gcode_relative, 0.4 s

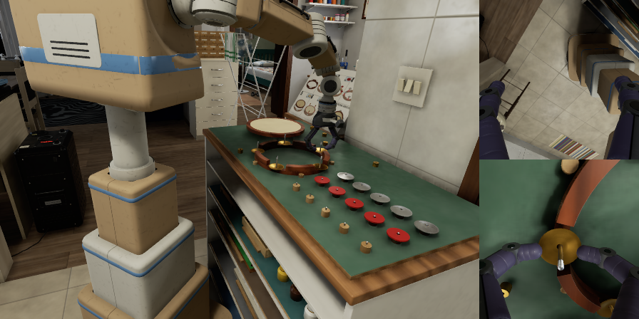R 472 -436 909, 0 0 -100, -74 67 0, 36, tips 0 -26 130, 0 27 130. L 293 341 1244, 0 0 -100, 0 -100 0, 126, tips 0 75 146, 0 -74 147. Base. Camera -533 -633 1290, 81 43 -40, 47 -88 3

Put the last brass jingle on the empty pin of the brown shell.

T1 G91 G1 X-0.6 Y0.2 Z-1.8 A0.0 B0.0 C0.0 S21.6
T2 G91 G1 X0.1 Y0.3 Z-0.1
